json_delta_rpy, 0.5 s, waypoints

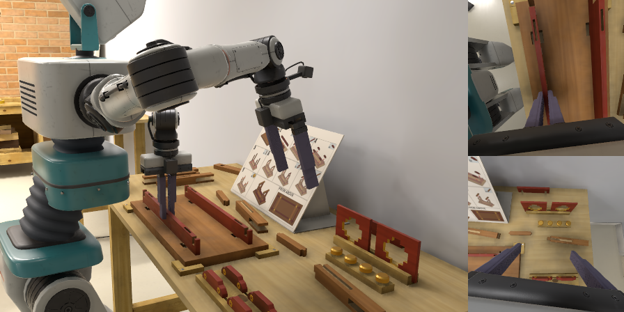R 366 -442 238, 30 -8 -95, -26 -97 0, 128. L 248 -65 55, 0 0 -100, 99 -12 0, 12. Base. Camera -282 -1159 494, 55 80 -22, 83 -56 1

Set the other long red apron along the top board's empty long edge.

{"right": {"position": {"x": 0.1, "y": 0.2, "z": 0.0}}, "left": {"position": {"x": -2.5, "y": 0.2, "z": -0.7}, "rotation": {"roll": -0.1, "pitch": -0.1, "yaw": 0.4}, "grip": 0.00}}
